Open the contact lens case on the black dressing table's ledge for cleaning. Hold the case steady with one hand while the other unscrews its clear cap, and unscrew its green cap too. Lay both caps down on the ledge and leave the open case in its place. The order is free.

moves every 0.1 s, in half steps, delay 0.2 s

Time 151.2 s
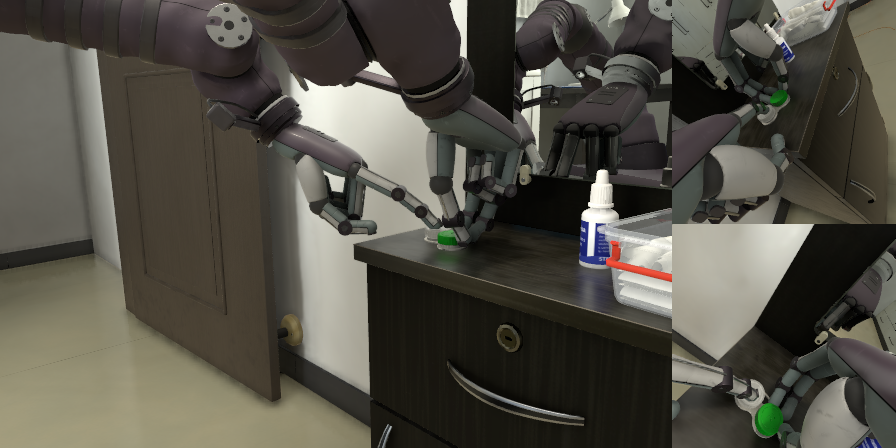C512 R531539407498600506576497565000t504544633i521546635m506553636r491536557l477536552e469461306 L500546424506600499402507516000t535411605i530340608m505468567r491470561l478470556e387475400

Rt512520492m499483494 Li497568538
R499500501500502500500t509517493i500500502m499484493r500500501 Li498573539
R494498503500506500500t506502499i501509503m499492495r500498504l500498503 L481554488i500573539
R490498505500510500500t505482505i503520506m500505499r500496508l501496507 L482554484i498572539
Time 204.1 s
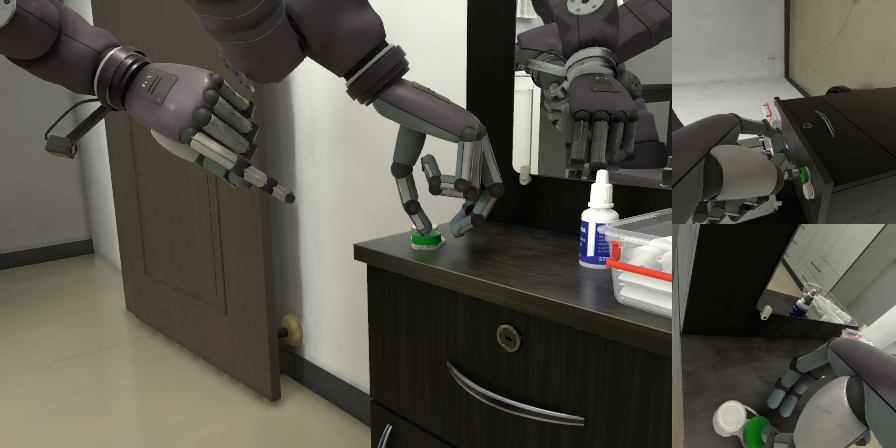C512 R527535406504600506599497489019t516525640i524559641m506559641r491533570l478532563e464454320 L480522412570559541448502586000t535411605i530383640m505468567r491470561l478470556e349444412

R496522496497506500500t497491501 L498498496503502497500
R496524496497518500500 L499496480508510491500
R496524496497530500500e513522525 L498494466512518484500
R496524496497540500500t498495501e513526533 L500494462515522481500
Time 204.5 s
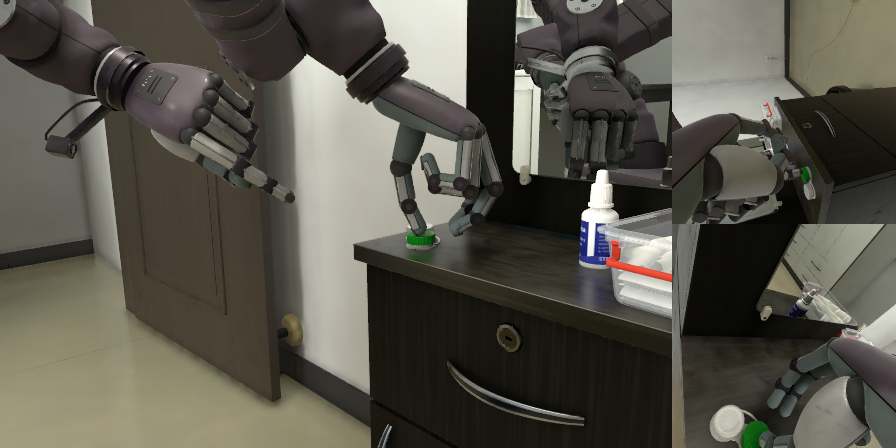C512 R527535407503600506599498486024t515520641i524559641m506559641r491533570l478532563e464454321 L480522412571558540450502586000t535411605i530383640m505468567r491470561l478470556e349444412

R494522497499544499500t499497501e513528539 L501496466512522481500
R494522497499546499500t500498500 L502496477
R497522497497546497500t501499500 L499496489504508493500
R497522497496546499500t502500500 L500496494
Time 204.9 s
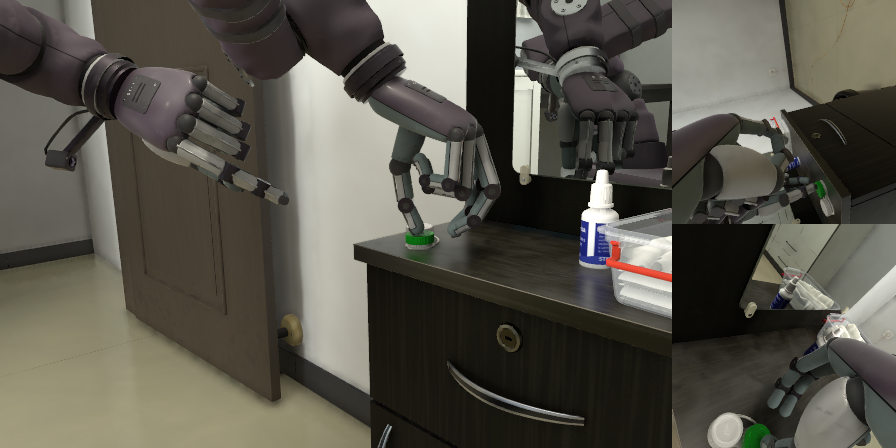C512 R527535406504600506593498464024t513520641i524559641m506559641r491533570l478532563e465457326 L481521406580548536460500591000t535411605i530383640m505468567r491470561l478470556e347447417

R497522497496546499500t502501501
R497522497497546500500t502502501
R497522497497546500500t502501501
R497522497496546499500t502501501
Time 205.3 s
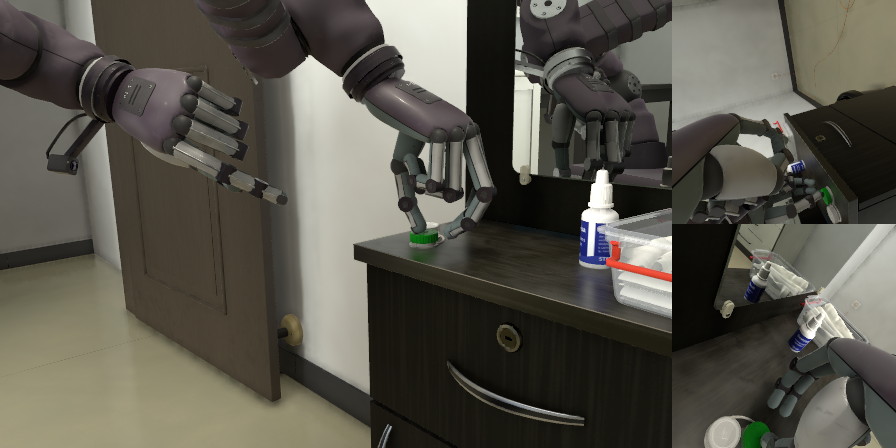C512 R527535406505600505582499443022t514522640i524559641m506559641r491533570l478532563e466460333 L481520406581547535461500592000t535411605i530383640m505468567r491470561l478470556e347447417

R497522497496544499500
R497522497496542499500e506540544
R497522497497540500500t501499501
R497522497497534500500
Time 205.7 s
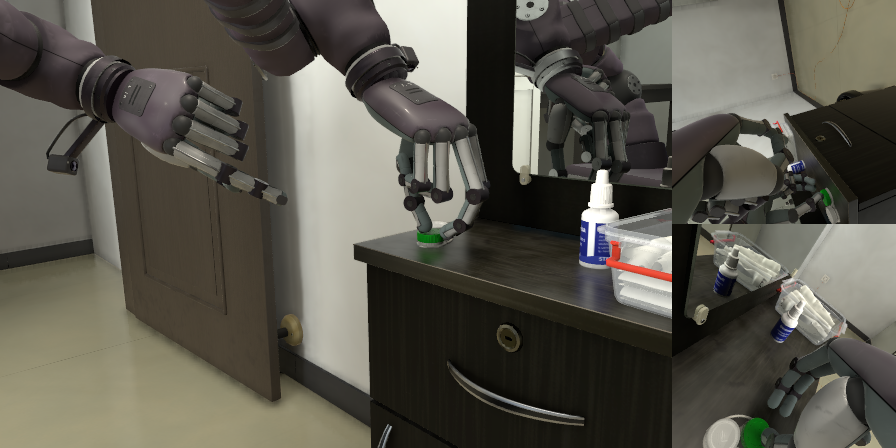C512 R527535406506600504568499426019t515526640i524559641m506559641r491533570l478532563e466463338 L481520406581547535461500592000t535411605i530383640m505468567r491470561l478470556e347447417

R497522497497528500500
Rt501497501
Rt501488501i500508500m500508500
Rt500482500i500510500m500511500
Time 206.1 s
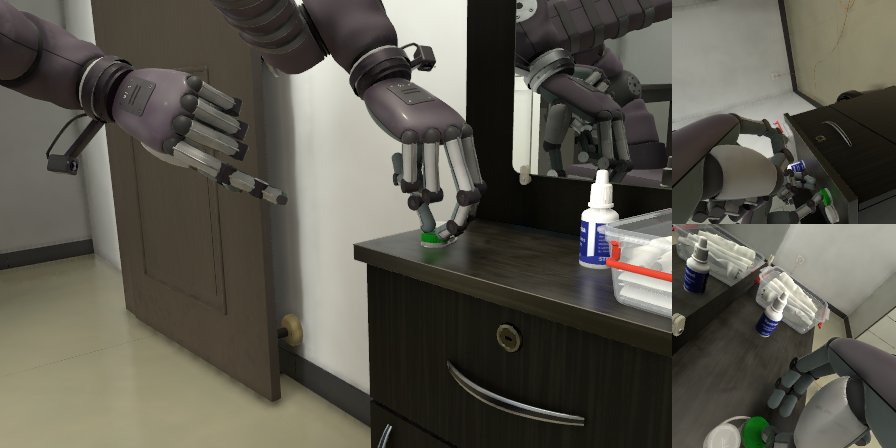C512 R527535406507600503553499415017t516527639i524559641m506559641r491533570l478532563e466467343 L481520406581547535461500592000t535411605i530383640m505468567r491470561l478470556e347447417

R499520499t500480500
R497520500496500502500t500480501
R496518502t500482502
Rt499485502
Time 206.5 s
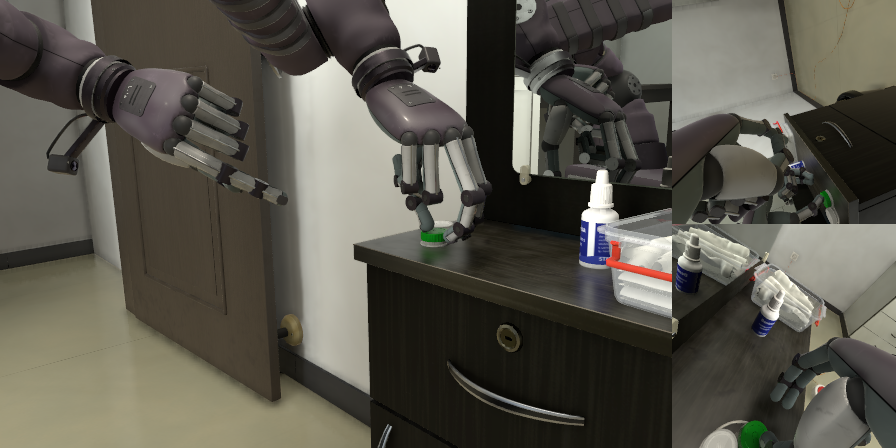C512 R527536406507600502551498414035t516519638i524569641m506569641r491533570l478532563e466468344 L481520405581547535461500592000t535411605i530383640m505468567r491470561l478470556e347447417

Rt499488501
Rt499492501
Rt499496501
Rt499500501
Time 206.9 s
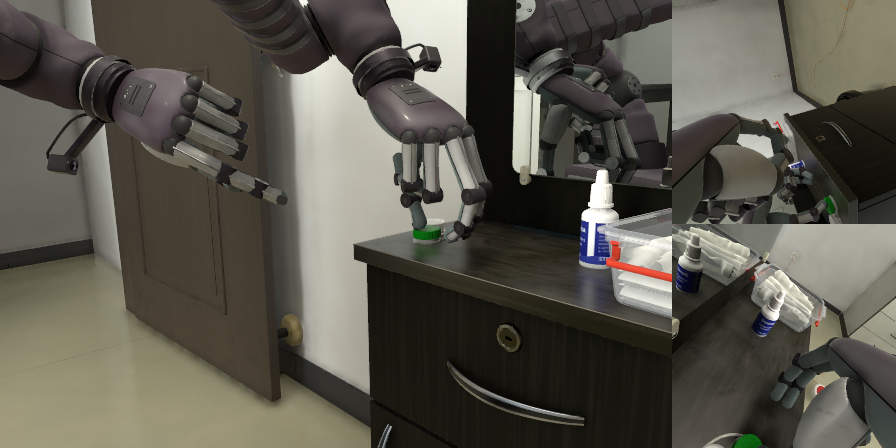C512 R527535406506600502551499414047t516507639i524569641m506570641r491533570l478532563e466468344 L481520406581547535461500592000t535411605i530383640m505468567r491470561l478470556e347447417

Rt499503500
Rt499504500
Rt499505499
Rt499505500
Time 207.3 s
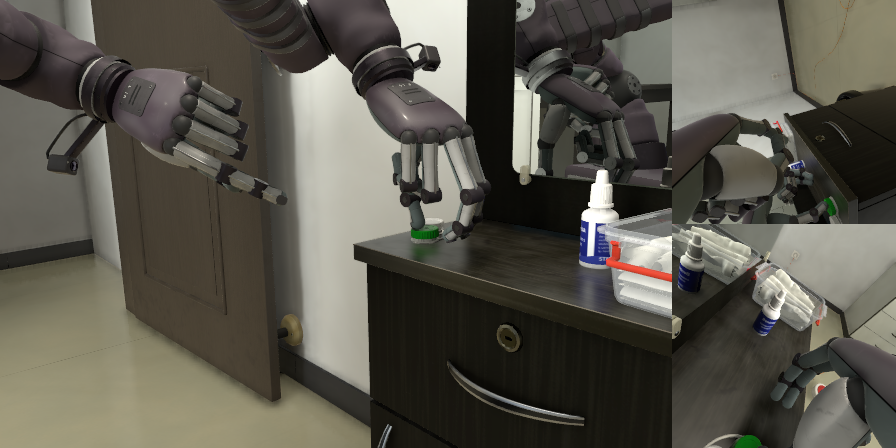C512 R527535407506600503551499414046t516509639i524569641m506570641r491533570l478532563e466468344 L481520406581547535461500592000t535411605i530383640m505468567r491470561l478470556e347447417

Rt499505499
Rt499504500
R498518496t499503500
Rt499502501
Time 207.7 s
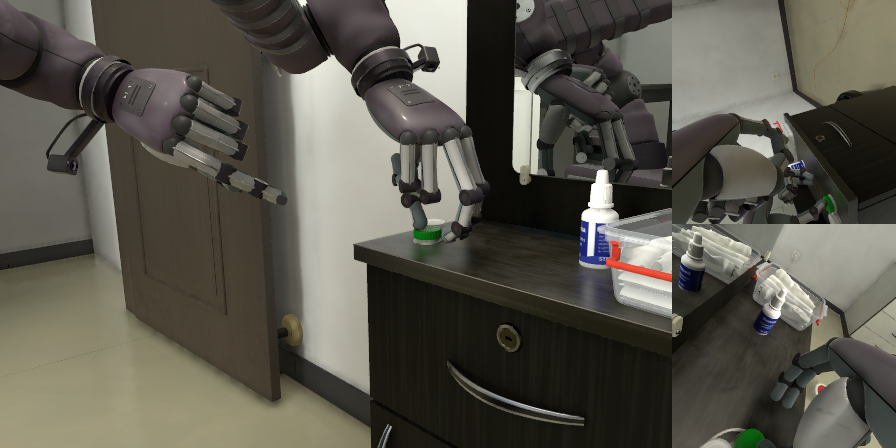C512 R526536407506600503552499414040t516514638i524569641m506570641r491533570l478532563e466468344 L481520406581547535461500592000t535411605i530383640m505468567r491470561l478470556e347447417

R498518496
Rt498501501
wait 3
Rt498500502
hold
hold
Rt498499501
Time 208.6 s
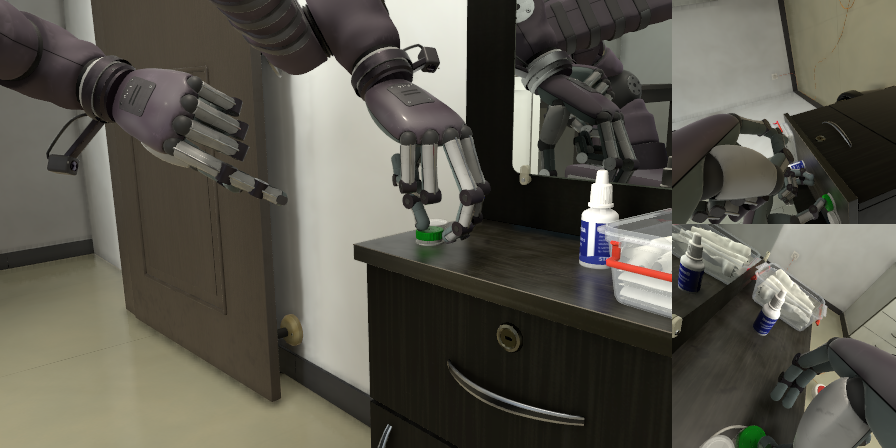C512 R527535407506600502551499414038t516517638i524569641m506570641r491533570l478532563e466468344 L481520406581547535461500592000t535411605i530383640m505468567r491470561l478470556e347447417

hold
hold
Rt497498501
hold
L500500500
Rt497498501
Rt497497501
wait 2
Lt500501501
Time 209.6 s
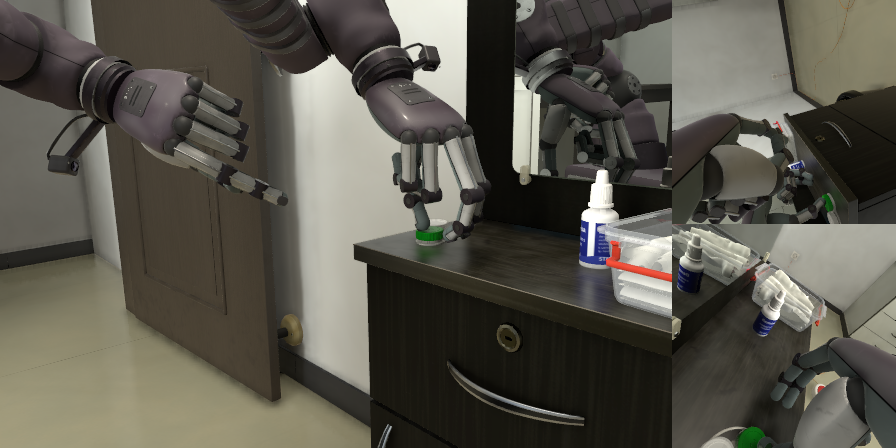C512 R527535406506600502551499414039t515516639i524569641m506570641r491533570l478532563e466468344 L481521406581547535461500592000t535411605i530383640m505468567r491470561l478470556e347447417

Rt497497501 Lt500512514i497501500m500500501
Rt497496501 Lt496541532i492504500m501499505r500500502l500500501
Lt487585535i488506500m501498509r500499505l500500503
Lt483595519i489506500m501499508r500498507l500499505
Lt484571501m500498507r500498507l500499505
Lt491537493m500498504r500498504
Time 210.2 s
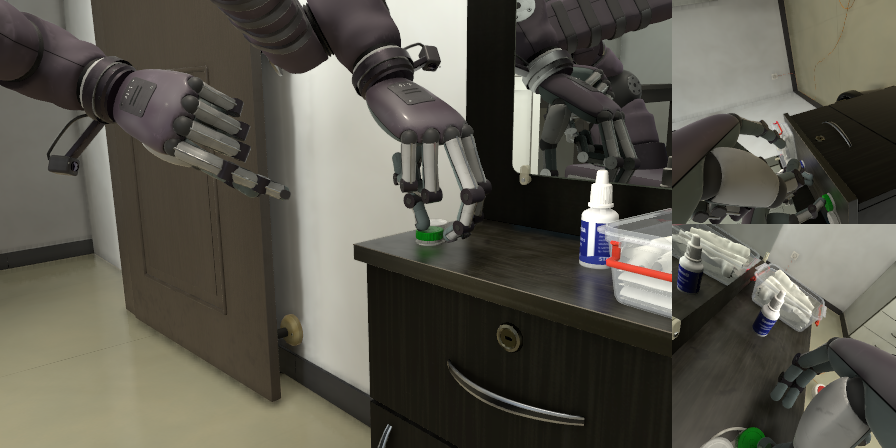C512 R527535406506600502551499414039t515516640i524569641m506570641r491533570l478532563e466468344 L481521406581547535461500592009t531451637i522387640m506467572r491470563l478470557e347447417

Lm500498503
Rt497495501
hold
R497518497 Lt500493502i500509500l500500501
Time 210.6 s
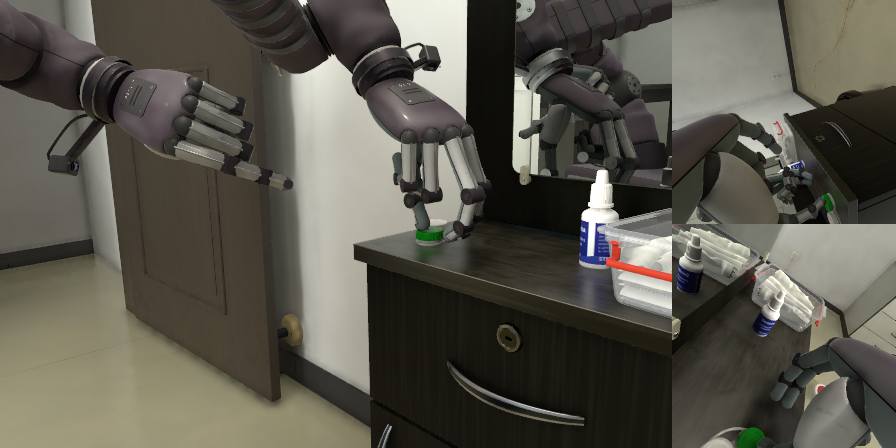C512 R527535406506600502551499414039t515516640i524569641m506570641r491533570l478532563e466468344 L481521406581547535461500592081t515524638i515391640m506465579r491468570l478469562e347447417

R496514499 Lt500482502i500513500
R496506499t497495500 Lt500483502i500512500
R496498499 Lt500487500i500512500
R496488499 Lt500488500i500512500
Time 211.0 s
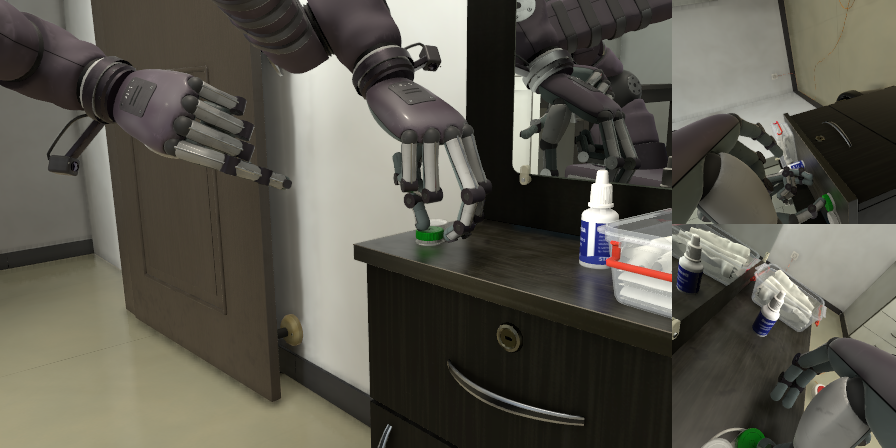C512 R527535406506600502551499414039t515515640i524569641m506570641r491533570l478532563e466468344 L481521406581547535461500592070t515517639i515399641m506465580r491468570l478469563e347447417

R499478499 Lt500488500i500512500
R499470499499494499500t500499500 Lt500489500i500512500
R500466494503474503500t502503500 Lt500490500i500512500
R501468490506454505500 Lt500492500i500512500
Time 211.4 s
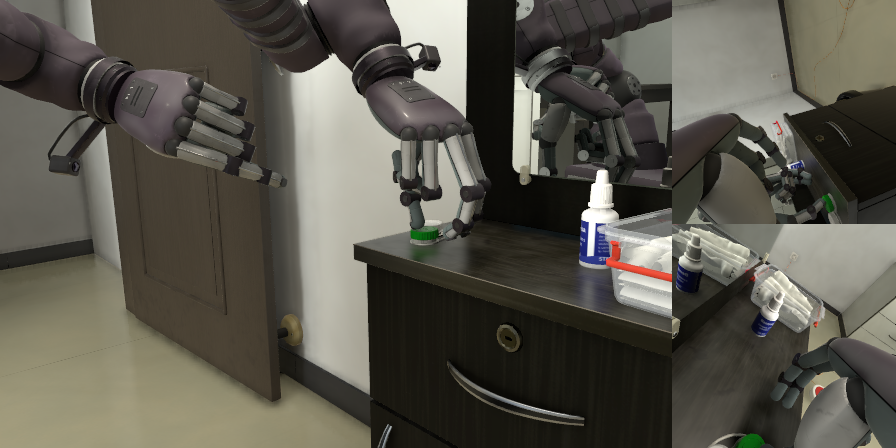C512 R527534406506600501551498414044t512511640i524569641m506570641r491533570l478532563e466467345 L481521406581547535461500592044t515499640i515414640m506465580r491468570l478469563e347447417

R504470487509438508500t502503500e502454423 Li500505500
R504472487508432510500e502458418 Lt500497500i500504500
R504474487506430511500 Lt500504500i500504499m500500499l500500499
R505474486506430511500 Lt500506500i500501500m500501500l499500500
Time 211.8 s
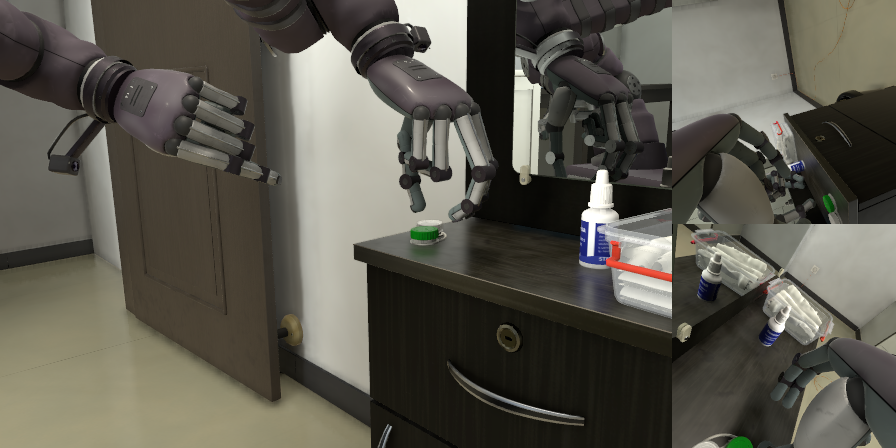C512 R527529405502600505571502429041t514514640i524569641m506570641r491533570l478532563e465460334 L481520406581547535461500592027t515488640i515427641m506465580r491468570l478469563e347447417

R506474484505430513500 Lt500499500i500501500m500501500
R508474483505430513500 L501500499m500500501
R508476483504430514500 L515506492501496499500
R508476483502428513500e502492448 L532512486501492496500t500499500i500503500m500499500
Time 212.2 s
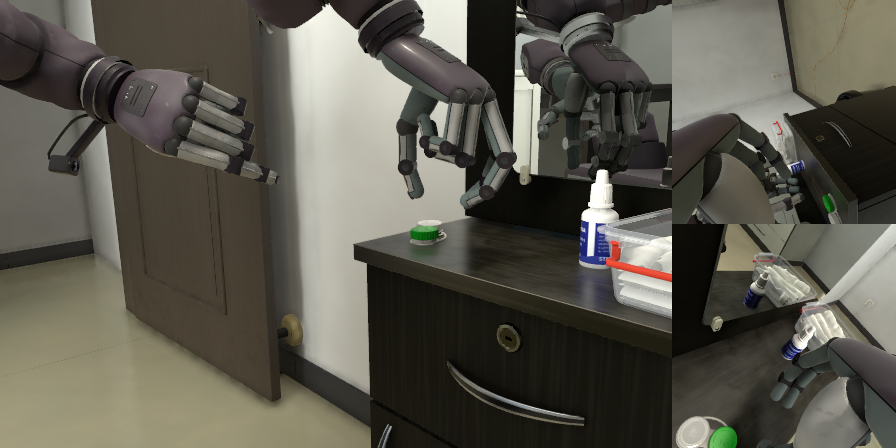C512 R528525403493600507592509462041t515514640i524569641m506570641r491533570l478532563e464454323 L481521406581547535461500592027t515490640i515430640m506466580r491468570l477469563e347447417

R509478481501428514500 L550520481503486494500i500499500
R509480481499430513500 L560524479503482494500t500499500i500499500
R509480481498430511500 L565526478503480494500
R508480480498430511500 L566526481504480493500
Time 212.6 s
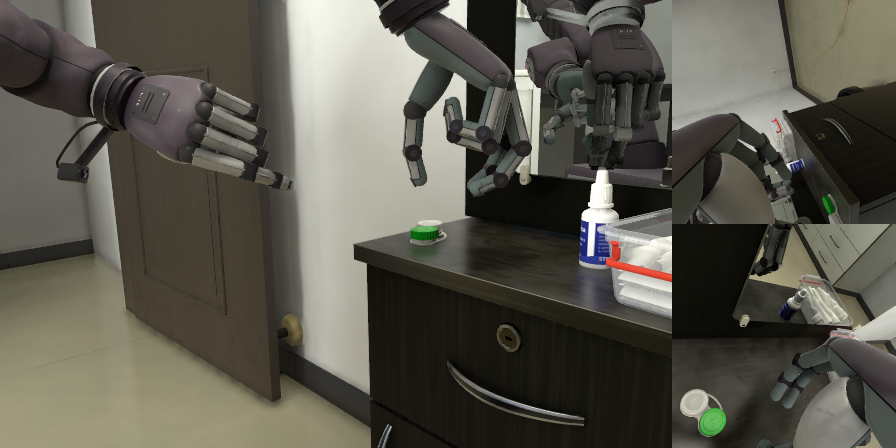C512 R529522400484599503599516495041t515514640i524569641m506570641r491533570l478532563e464453317 L486522404581546538458500591024t515487640i515431640m506465580r491468570l477469563e353446413

R509482478495428512500 L563524484504480493500
R510482477493428510500e525532485 L562524486505480494500
R509484476493428510500 L559522489505480494500
R507484474492430509500 L556522492505480494500
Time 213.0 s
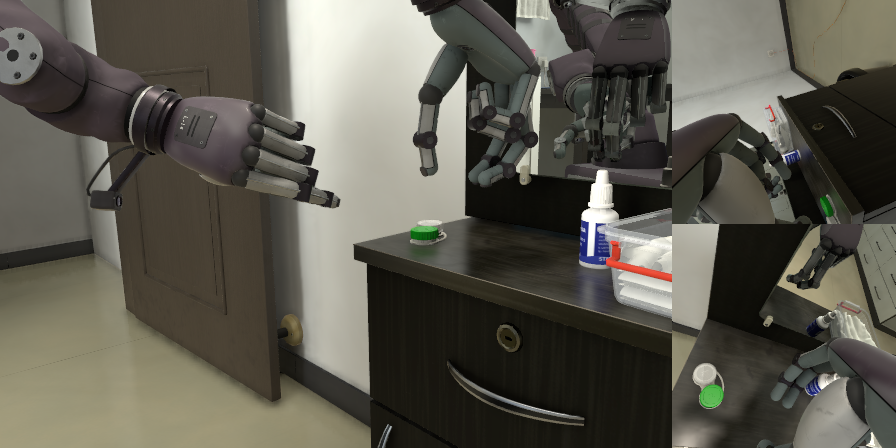C512 R530519396477597493590524537041t515514640i524569641m506570641r491533570l478532563e466456312 L497527401577542548447500585024t515487640i515430640m506465580r491468570l477469563e369448396

R507486474491430510500 L552522496504480493500e560536433
R507486474490430508500 L550522499505480494500e556540435
R506490473489432506500 L548520503505480494500e552542437
R504490474490438505500 L546518506505480494500
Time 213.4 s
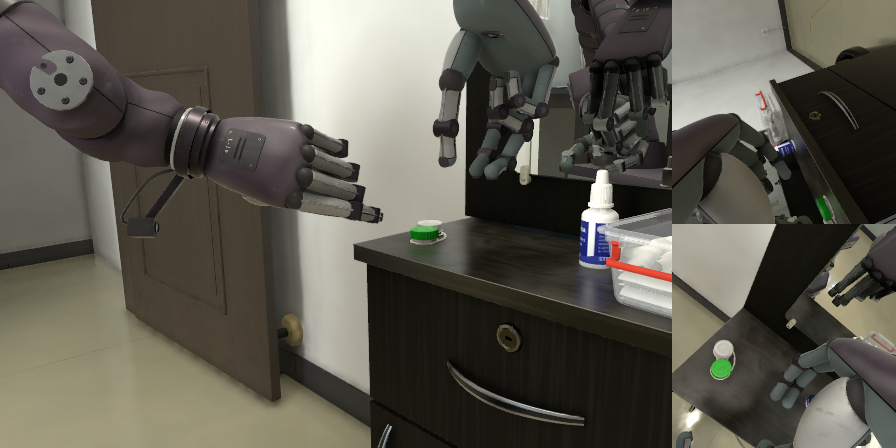C512 R532517392477596481571530564041t515514640i524569641m506570641r491533570l478532563e469460311 L506531401573539556439500579024t515487640i515430640m506465580r491468570l477469563e377451387

R503490476490448505500 L543516509505480494500
R502492483492458503500 L540516512505480494500
R499494489 L536516514505482494500
L530512514504484496500
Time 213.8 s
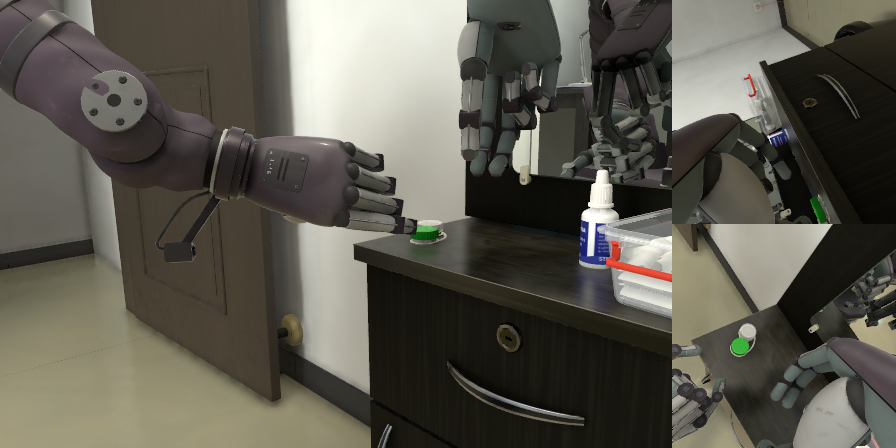C512 R533515387484593467541536584041t515514640i524569641m506570641r491533570l478532563e472465314 L514534403567535566430500571024t515487640i515430640m506465580r491468570l477469563e387460375

L525510514504486496500
R499498499 L517506510503490497500
hold
L503500503501496499500
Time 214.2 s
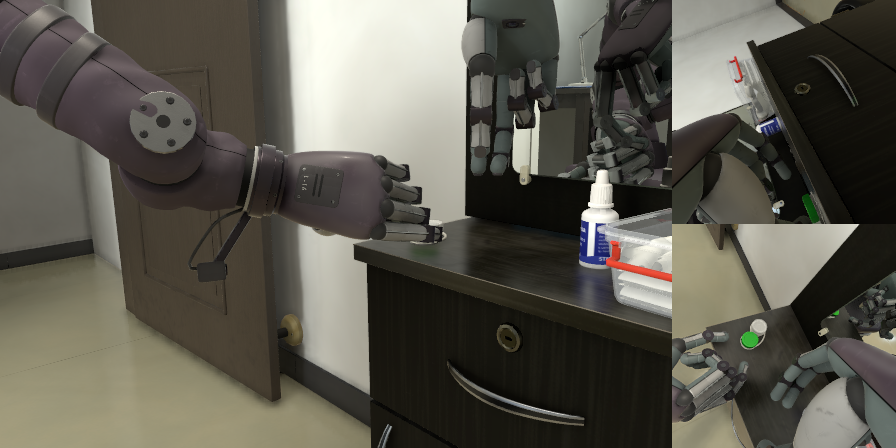C512 R534515386486593465534538586041t515514640i524569641m506570641r491533570l478532563e473466314 L519537405561532572424500565024t515487640i515430640m506465580r491468570l477469563e392466368

hold
hold
hold
hold
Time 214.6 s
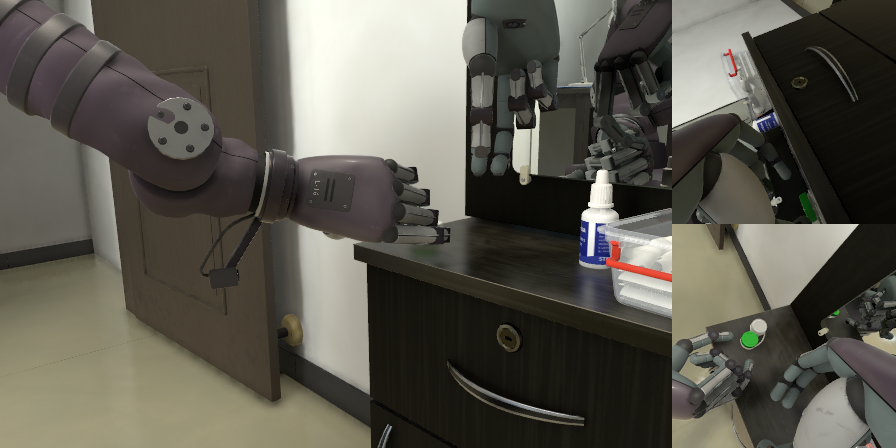C512 R534515386486592465534538586041t515514640i524569641m506570641r491533570l478532563e473466314 L520537406560531574422500563024t515487640i515430640m506465580r491468570l477469563e392468366

Rt510505501i501509501m500502501
Rt539524497i501526502m500517505r500498513l500499503
Rt559550481i502559492m500552505r498513548l498500523
Rt551572461i502571476m499579490r493569567l489534554
Rt515578448i502560468m498573476r491621532l480588541
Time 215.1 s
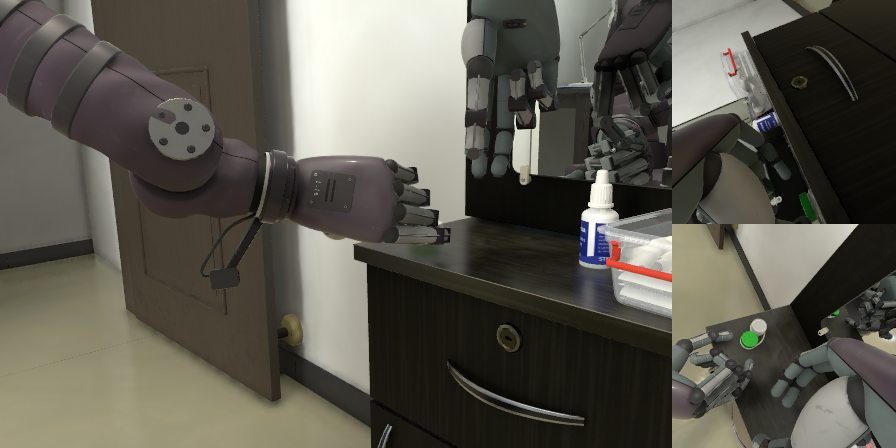C512 R534515386486592465534538586042t541526640i525587643m506580645r491530578l478531565e473466314 L520537406560531574422500563024t515487640i515430640m506465580r491468570l477469563e392468366

Rt485558460i501532476m498541477r494607497l481598511
Rt487527480m499515488l491566484
Rt490507497i500500501m499500500
Rt496494509i501487512m500462521r501484511l502499501
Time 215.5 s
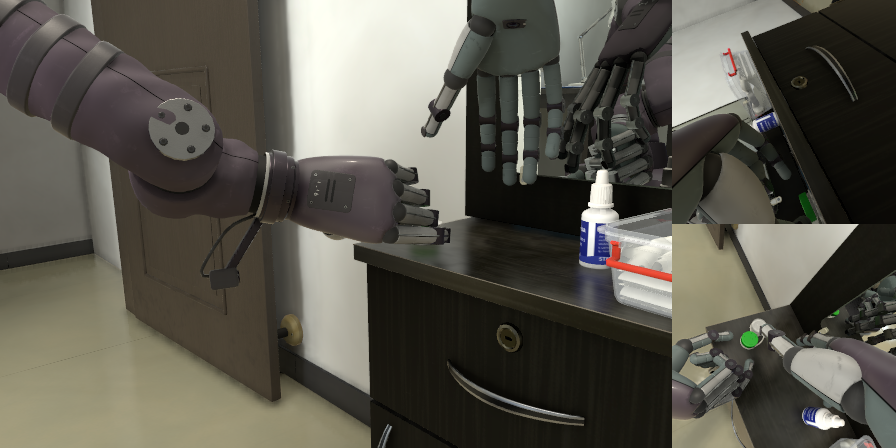C512 R534515386486592465534538586035t574608589i527656613m505660626r482641628l459609615e473466314 L520537406560531574422500563024t515487640i515430640m506465580r491468570l477469563e392468366

Rt487486516i503479518m500394510r504424520l505464517
Rt479479518i503469523m501375456r508380480l515412501
Rt474482511i501473516m501415423r507401430l518407459
Rt482489504i500482510r505454425l513442437
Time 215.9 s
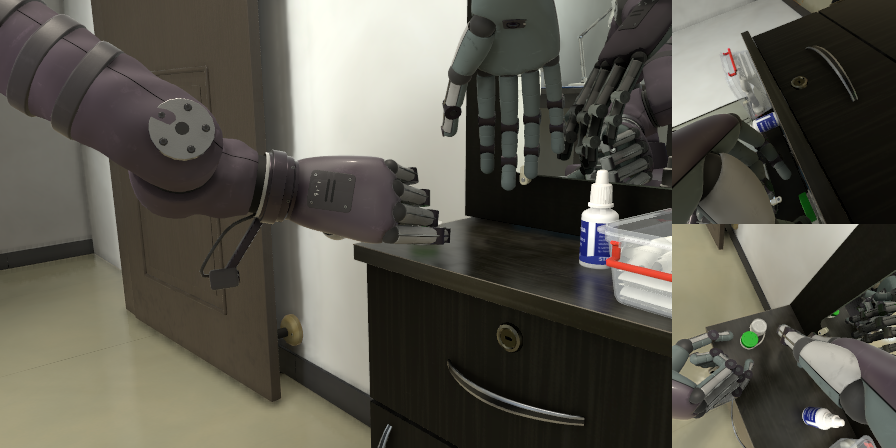C512 R534515386486592465534538586007t561609594i528646623m504616646r484627634l459620610e473466314 L520537406560531574422500563024t515487640i515430640m506465580r491468570l477469563e392468366

Rt492496501i499491504r501496459l506485457
Rt498497501m500501493
Rt500497501r500501498l501502495
L499498504
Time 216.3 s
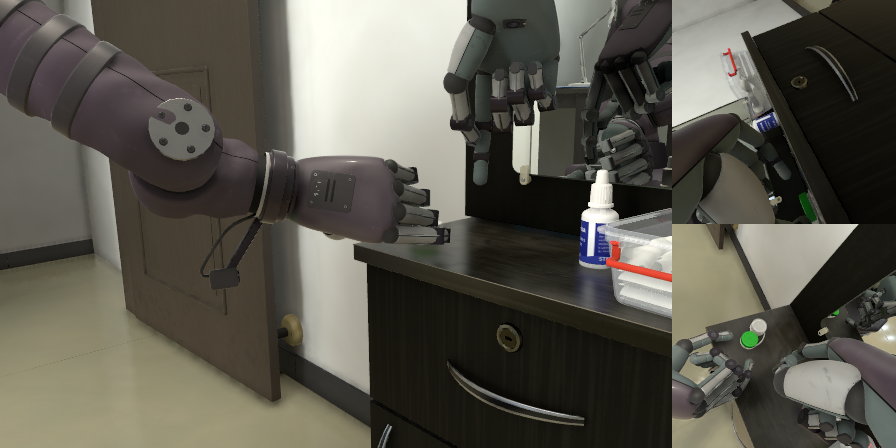C512 R534515386486592465534538586000t535592605i530619640m505531570r491529563l477529561e473466314 L520537406560531574422500563024t515487640i515430640m506465580r491468570l477469563e392468366

L502502510
Rt499499500 L506504517
L510506522
L511504524
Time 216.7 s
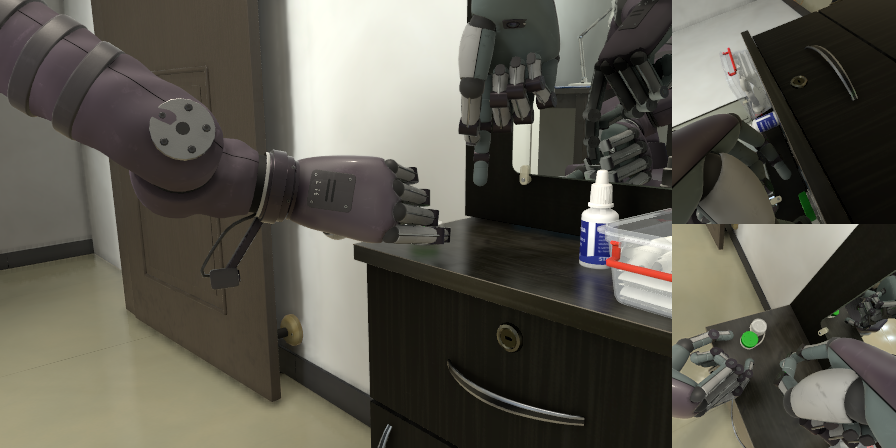C512 R534515386486592465534538586000t535589605i529618640m505532567r491530561l478531556e473466314 L520537407560531574422500563024t515487640i515430640m506465580r491468570l477469563e393469367

L511504524
L511502521
L509502517
hold
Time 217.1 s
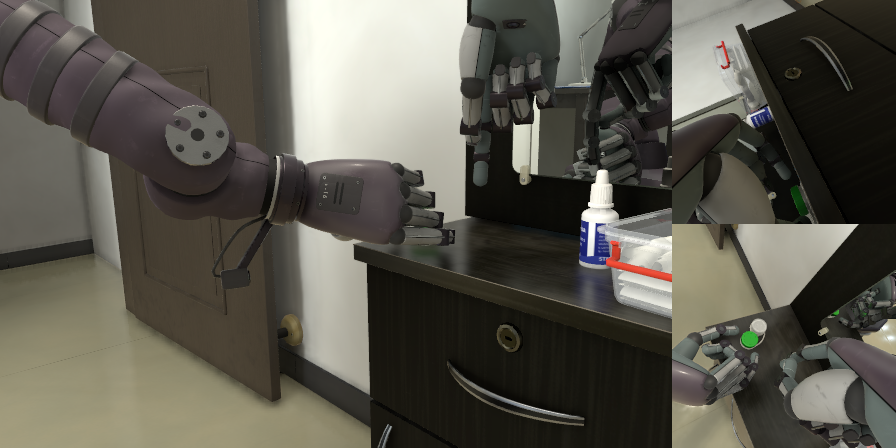C512 R534515386486592465534538586000t535588605i529618640m505532567r491530561l478531556e473466314 L522538410560531574422500563024t515487640i515430640m506465580r491468570l477469563e394471369

hold
hold
hold
hold
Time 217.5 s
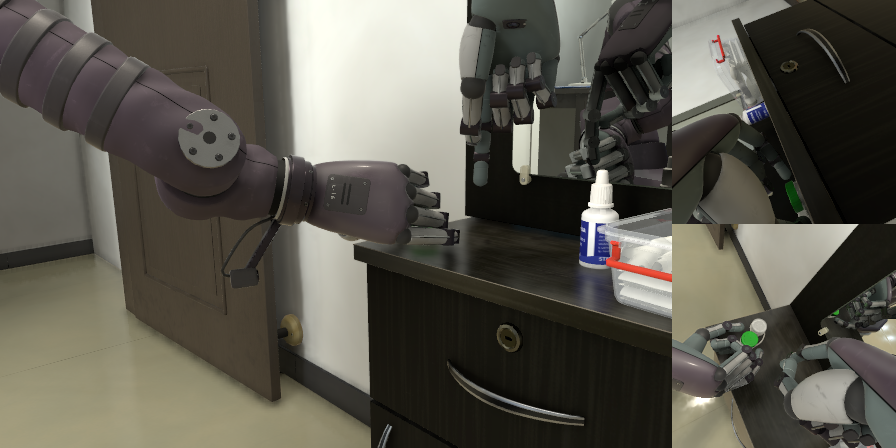C512 R534515386486592465534538586000t535588605i529618640m505532567r491530561l478531556e473466314 L523539413560531574422500563024t515487640i515430640m506465580r491468570l477469563e395473370

hold
L497496500
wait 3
Lt500492500i500508500
Lt500498500i500501500
Lt500494499i500505499m500500498r500500499l501499498
Lt500496500i500505500m500501500r500500501l501500500
Li500504500
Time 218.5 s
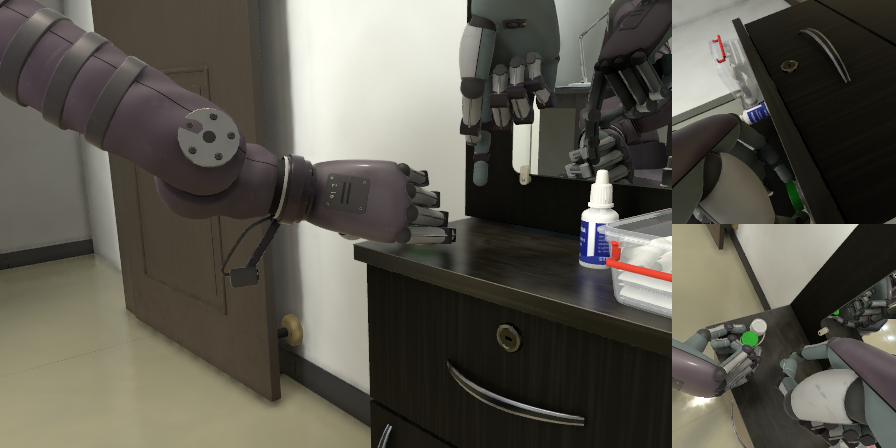C512 R534515386486592465534538586000t535588605i529618640m505532567r491530561l478531556e473466314 L523539413560531574422500563019t515482640i515433640m506465580r491468570l477468562e394472370

Lt500497500i500503500m500500501r500500501l500500501
hold
Lt500494499i501507498m500499497r500500497l500499498
Lt500489498i501512496m500500496r500500496l500500497
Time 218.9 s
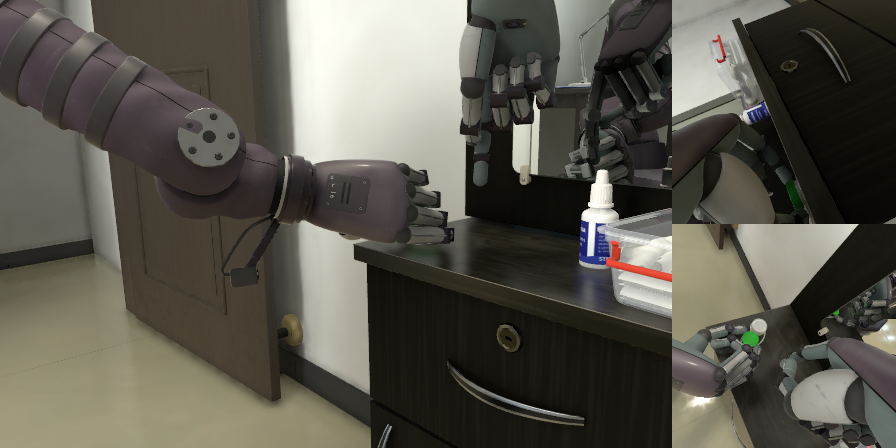C512 R534515386486592465534538586000t535588605i529618640m505532567r491530561l478531556e473466314 L523539413560531574422500563013t516479640i515437640m506465580r491468571l478468563e394472370

Lt500488497i501512496m500500496l500500497
Lt501487497i501513496m500500496r500500496l500500497
L497498497m500500496l500499497
Lm500500496r500499496l500499497
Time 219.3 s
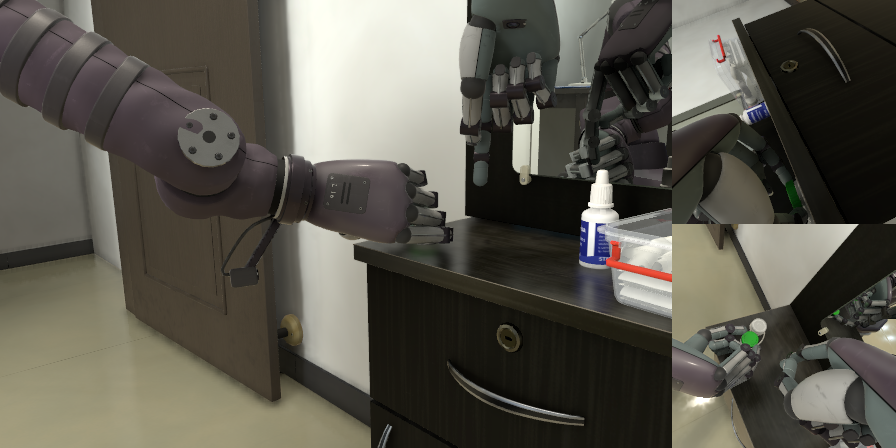C512 R534515386486592465534538586000t535588605i529618640m505532567r491530561l478531556e473466314 L523539413560531574422500563011t515478639i515438640m507465575r491468566l478468559e394472370

Lm500500496r500499497l500499497
hold
Lm500499496r500499497l499499497
hold
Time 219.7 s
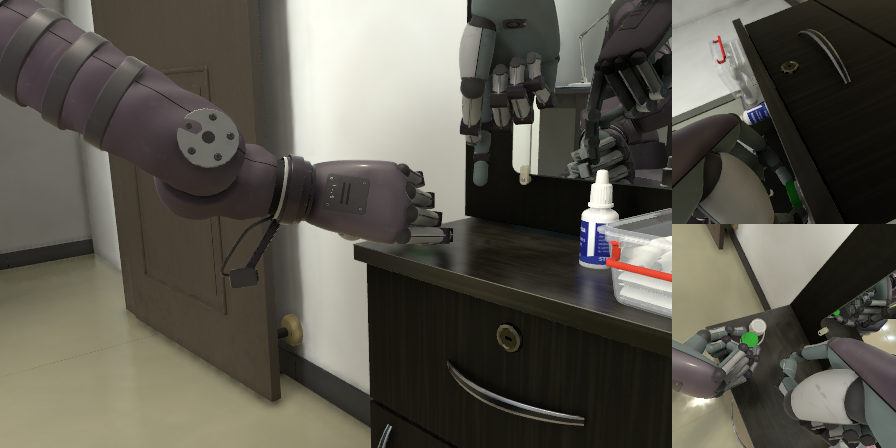C512 R534515386486592465534538586000t535588605i529618640m505532567r491530561l478531556e473466314 L523539412560531574422500563011t515478639i515438640m507465570r491467562l478467555e394472370

Lm500499497r500499497l500499498
Lm500499498r499499498l500499498
hold
Lr499498499l499499499
hold
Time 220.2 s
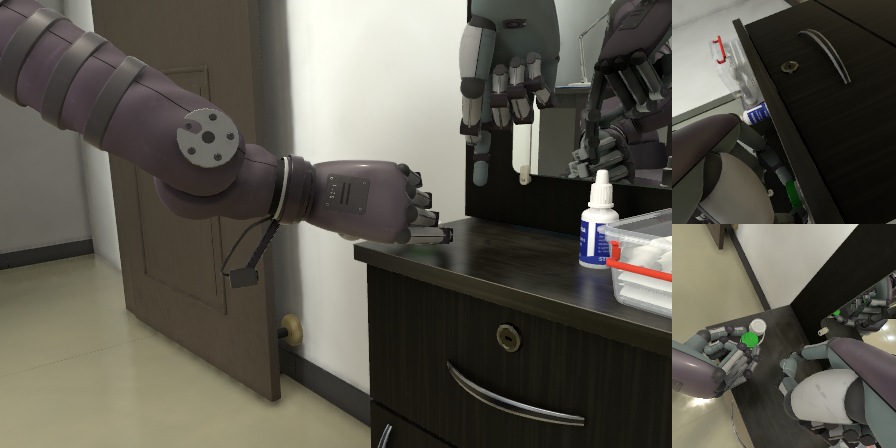C512 R534515386486592465534538586000t535588605i529618640m505532567r491530561l478531556e473466314 L523539412560531574422500563012t515478639i515438640m507463566r490464558l477465552e394472370

hold
L497498500500508500500
L494498500500518500500
L493498502500528500500
L493498499500536500500
L494496497500540500500
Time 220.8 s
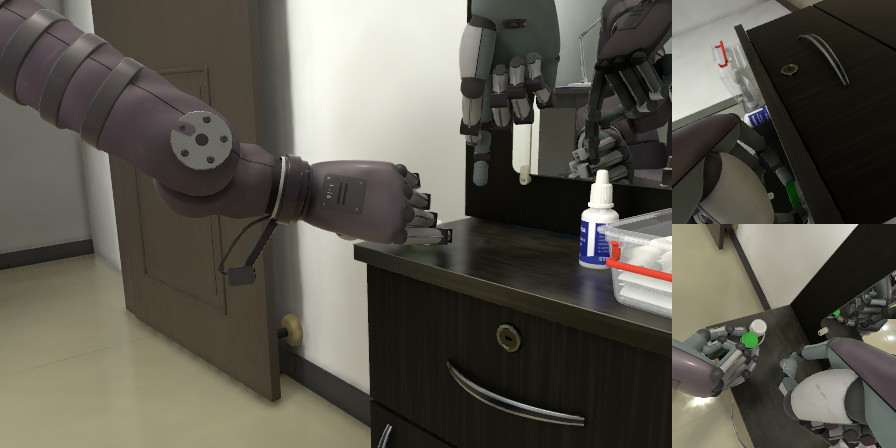C512 R534515386486593465534538586000t535588605i529618640m505532567r491530561l478531556e473466314 L523539412563531571425500567012t515477639i515438640m507463566r490463558l477465552e394471373

L496496496500544500500
L496496496500544500500
L496496496499546499500
L496498496499544499500
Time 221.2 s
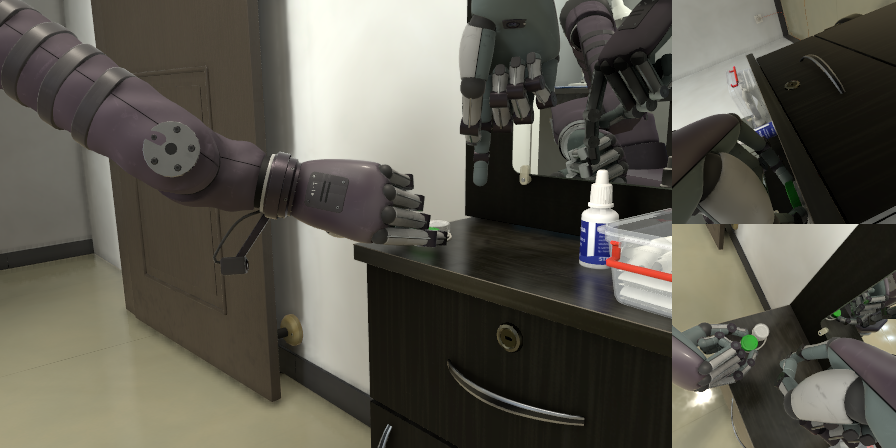C512 R534515386486593465534538586000t535588605i529618640m505532567r491530561l478531556e473466314 L523539411577531556441499581012t515477639i515438640m507463566r490463558l477465552e389470391

L494498497499542499500
R497498500 L497502489500538500500
R497502503 L497496497501530499500e455690613
R496504504 L498492511501522499500
